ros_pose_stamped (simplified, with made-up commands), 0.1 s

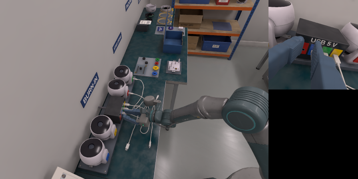R 745 -158 98, 97 4 -25, 5 -100 3, 20. Base. Camera 463 276 866, 30 -59 -75, -92 -39 -6
pose: {position: {x: 0.7449, y: -0.1583, z: 0.0982}, orientation: {x: -0.791, y: -0.028, z: -0.612, w: 0.004}}
gripper: {position: 0.0200}
base: {forward: 0.0000, left: 0.0000, turn_left: 0.000}

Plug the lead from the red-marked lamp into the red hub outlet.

pose: {position: {x: 0.7273, y: -0.1105, z: 0.1029}, orientation: {x: -0.789, y: -0.089, z: -0.607, w: 0.046}}
base: {forward: 0.0002, left: 0.0000, turn_left: 0.000}
